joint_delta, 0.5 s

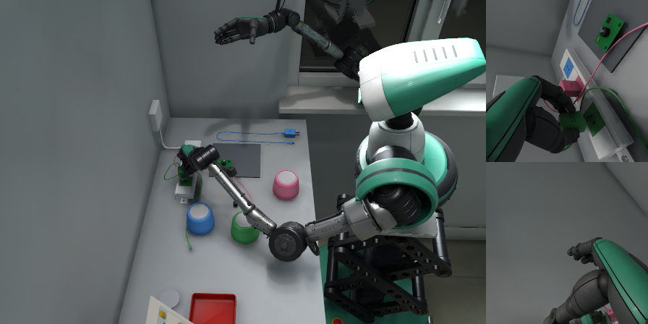R joints 61 65 -17 108 -80 43 -103, 552 -211 1289, 21 98 -4, 98 -21 0, 96, tips 15 -12 123, 21 106 124, 4 106 125, -13 107 122, -28 104 102. L joints 64 17 -38 77 54 -66 -58, 674 35 926, 54 6 -84, -14 99 -2, 22, tips 14 -26 124, 23 -61 125, 6 -66 126, -10 -43 56, -22 -41 51. Torso joints 216. Base. Camera 275 967 1962, 15 -69 -71, -98 -20 -1

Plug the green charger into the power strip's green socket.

R500499500499500500499500 L515488497463520481481485t501471490i498509497m500520490r500500499l501501501
